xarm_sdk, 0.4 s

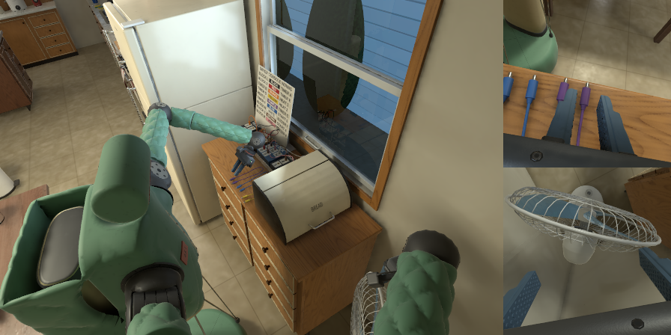R 621 -394 429, 0 0 -100, 0 100 0, 110. L 432 566 49, -69 -15 -70, -21 98 0, 24. Base. Camera 280 -584 1142, 15 72 -68, 95 -29 -9
right.set_servo_cartesian([621.4, -393.9, 428.7, 180.0, -0.1, -180.0])
right.set_gripper_position(850)
left.set_servo_cartesian([432.4, 566.0, 49.1, -179.7, -45.3, -168.2])
left.set_gripper_position(183)
base.move(0.0, 0.0, 0.0)

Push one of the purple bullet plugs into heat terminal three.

right.set_servo_cartesian([621.5, -393.8, 428.7, 180.0, -0.1, -180.0])
left.set_servo_cartesian([420.4, 564.5, 21.5, -180.1, -44.7, -168.5])
